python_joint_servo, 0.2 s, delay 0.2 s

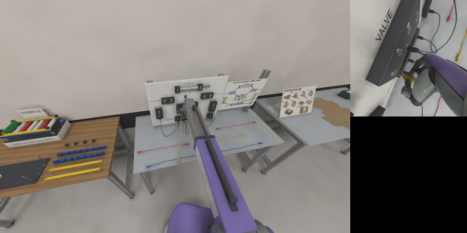R joints -19 88 218 7 -65 99, 791 317 208, 15 76 -63, 34 -64 -69, 0, tips 19 36 103, 19 60 104, 7 33 70, -8 29 64, -17 31 56. Torso joints 696. Base. Camera 37 190 920, 70 15 -70, 21 -98 0
arm.servo_j([-0.339, 1.528, 0.218, 0.116, -1.134, 1.733])
arm.gripper.move(0.000)
arm.move_thumb(0.019, 0.036, 0.103)
arm.move_index(0.019, 0.060, 0.104)
arm.move_middle(0.007, 0.033, 0.070)
arm.move_ring(-0.008, 0.029, 0.064)
arm.move_little(-0.017, 0.031, 0.056)
torso.move(0.696)
base.move(0.000, 0.000, 0.000)

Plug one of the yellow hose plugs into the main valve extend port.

arm.servo_j([-0.341, 1.530, 0.230, 0.113, -1.137, 1.730])
arm.move_thumb(0.019, 0.041, 0.100)
arm.move_index(0.020, 0.053, 0.101)
arm.move_ring(-0.008, 0.029, 0.062)
arm.move_little(-0.016, 0.031, 0.057)
